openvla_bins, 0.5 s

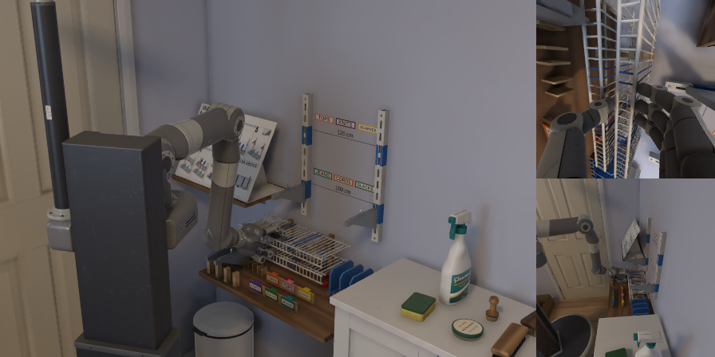R 19 225 2348, 66 15 74, 27 -96 -5, 33, tips 0 -30 176, 30 27 178, 0 26 178, -30 28 178. Base. Camera 1131, 0 -94 -34

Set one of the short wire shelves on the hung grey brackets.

125 116 119 125 127 131 1 128 155 113 128 112 122 128 113 122 128 112 122 128 128 128
